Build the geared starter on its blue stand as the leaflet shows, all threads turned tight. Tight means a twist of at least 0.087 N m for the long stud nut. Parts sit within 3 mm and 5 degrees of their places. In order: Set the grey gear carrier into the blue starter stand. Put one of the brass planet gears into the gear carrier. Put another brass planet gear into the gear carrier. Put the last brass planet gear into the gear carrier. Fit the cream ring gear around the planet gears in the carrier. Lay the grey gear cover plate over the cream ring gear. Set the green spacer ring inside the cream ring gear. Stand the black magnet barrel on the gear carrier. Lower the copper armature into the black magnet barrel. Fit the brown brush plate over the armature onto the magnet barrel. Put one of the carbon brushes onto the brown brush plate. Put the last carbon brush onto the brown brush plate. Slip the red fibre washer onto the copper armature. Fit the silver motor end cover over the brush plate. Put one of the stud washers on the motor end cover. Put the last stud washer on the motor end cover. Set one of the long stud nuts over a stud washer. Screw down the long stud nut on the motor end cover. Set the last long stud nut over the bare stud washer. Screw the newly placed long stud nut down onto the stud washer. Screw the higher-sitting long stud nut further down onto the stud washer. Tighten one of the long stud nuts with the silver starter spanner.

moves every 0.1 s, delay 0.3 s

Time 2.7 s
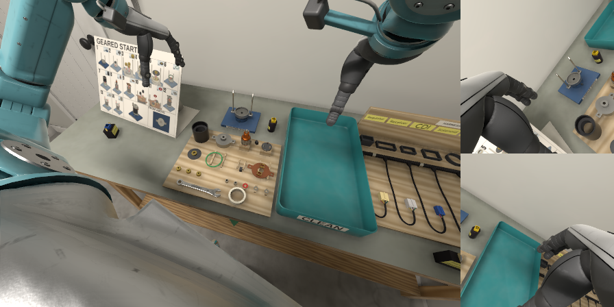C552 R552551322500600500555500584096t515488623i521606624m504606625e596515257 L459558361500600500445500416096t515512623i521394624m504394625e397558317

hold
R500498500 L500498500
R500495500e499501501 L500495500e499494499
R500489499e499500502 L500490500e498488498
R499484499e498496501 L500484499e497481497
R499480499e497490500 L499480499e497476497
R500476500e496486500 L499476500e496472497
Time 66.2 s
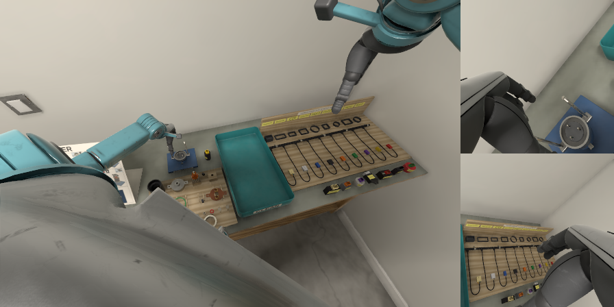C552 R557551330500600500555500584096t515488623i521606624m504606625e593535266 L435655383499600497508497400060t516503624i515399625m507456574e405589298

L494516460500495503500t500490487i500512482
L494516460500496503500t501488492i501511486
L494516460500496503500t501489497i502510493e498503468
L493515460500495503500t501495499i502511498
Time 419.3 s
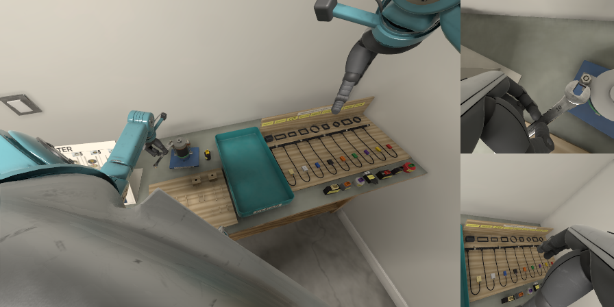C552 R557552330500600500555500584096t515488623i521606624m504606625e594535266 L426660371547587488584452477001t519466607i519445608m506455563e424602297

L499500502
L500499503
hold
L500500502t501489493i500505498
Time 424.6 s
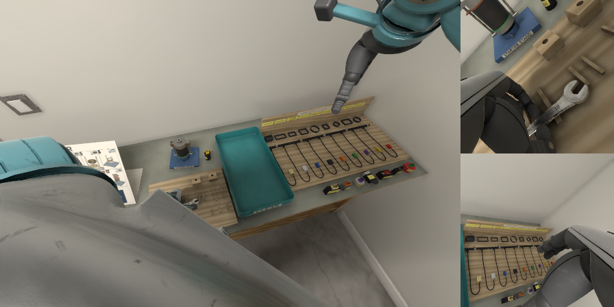C552 R557552330500600500555500584096t515488623i521606624m504606625e594535266 L447693325504599487527486405009t519471608i518439608m506455564e419604254

hold
hold
Lm500500501
hold
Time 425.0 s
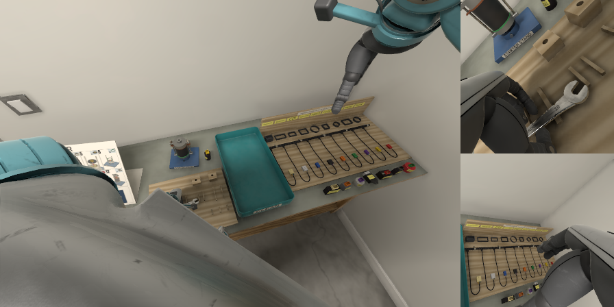C552 R557552330500600500555500584096t515488623i521606624m504606625e594535266 L447693326504599487527486405012t517473607i518433608m506457573e419604254

hold
hold
L501501500500501500500
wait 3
Lt500495500i500505500
hold
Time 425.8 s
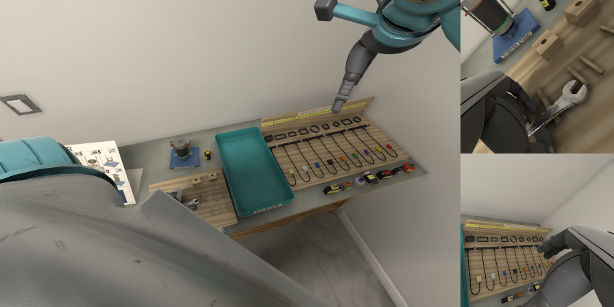C552 R557552330500600500555500584096t515488623i521606624m504606625e594535266 L447693325504599487527486405012t517473607i518433608m506457574e419605254

hold
Li500505500
Lt500499500i500505500
Lt500498500i500505500
Lt501497500i501505500
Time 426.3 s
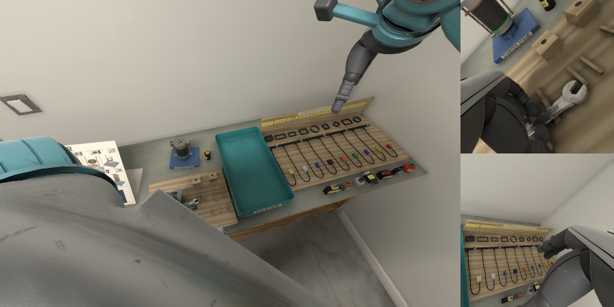C552 R557552330500600500555500584096t515488623i521606624m504606625e594535266 L447693326504599487527486405006t517468607i518438608m506457574e419605254

Lt500500499i500501499
L500500499t501498498i501503498m500500499
Lt501495496i501505496m500500497
Lt501493496i501507496
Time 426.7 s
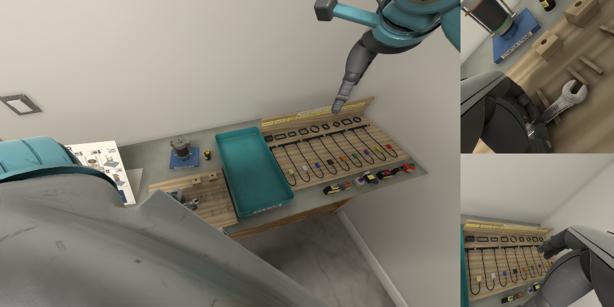C552 R557552330500600500555500584096t515488623i521606624m504606625e594535266 L447693326504599487527486405002t517467607i518442609m506457574e419604254

Lt501495498i501505498m500500497
Lt500493497i501506498m500500497
Lm500500497
Lt501492496i501506498m500500497
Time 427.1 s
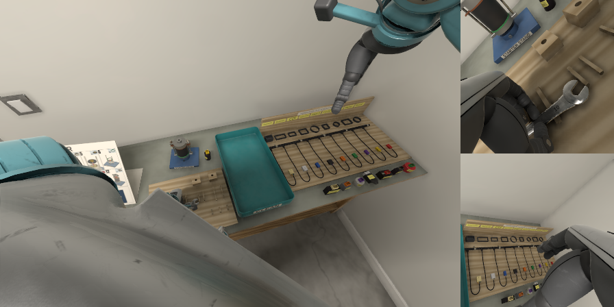C552 R557552330500600500555500584096t515488623i521606624m504606625e594535266 L447693325504599487527486405001t518466606i519444606m506457571e419604254

Lm500500497
hold
Lm500500497
hold
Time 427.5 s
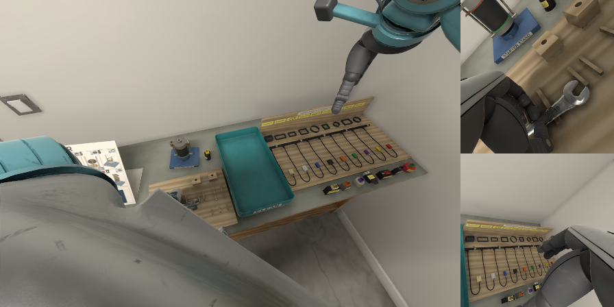C552 R557552330500600500555500584096t515488623i521606624m504606625e594535266 L447693325504599487527486405001t518466606i519444607m506457568e419604254

Lt500494497i500505499
L500501500t500498499i500502500m500500501
Lt500501500i500499500
Lt500502500
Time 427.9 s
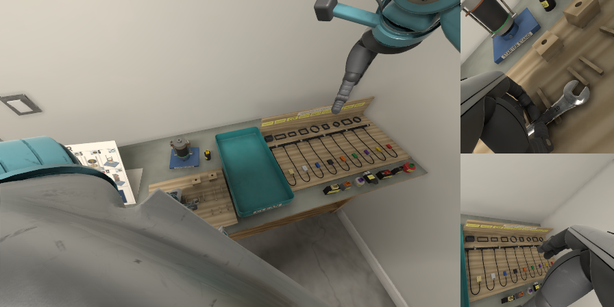C552 R557552330500600500555500584096t515488623i521606624m504606625e594535266 L447693325504599487527486405001t518466607i519444607m506457565e419604254

Lt500503500i500498499m500500501
Lt500503501i500498500
Lt500506501i499493500m500500502
Lt500503500m500500504
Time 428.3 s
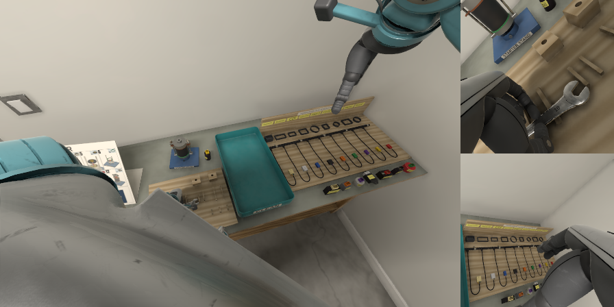C552 R557552330500600500555500584096t515488623i521606624m504606625e594535266 L447693325504599487527486405002t518467606i519443607m506457566e419604254

Lt500501499m500500506
Lm500500505
Li500499501m500500504
hold
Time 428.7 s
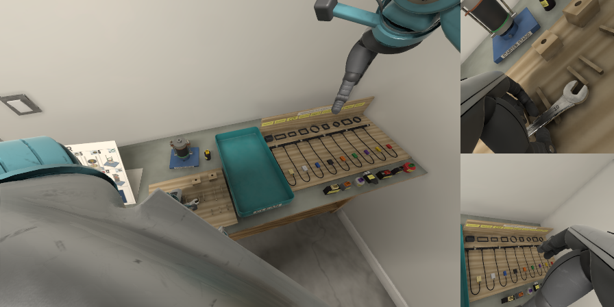C552 R557552330500600500555500584096t515488623i521606624m504606625e594535266 L447693325504599487527486405010t518472607i518437607m506457569e419604254

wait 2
L500501500
hold
L500501500
hold
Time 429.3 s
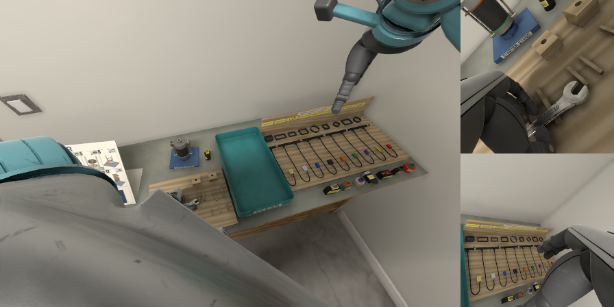C552 R557552330500600500555500584096t515488623i521606624m504606625e594535266 L447693325504599487527486405010t518471606i518435608m506457574e419604254

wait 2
Lt500495500i500505500
hold
Li500505500
Li501505500
Lt500498500i501505500
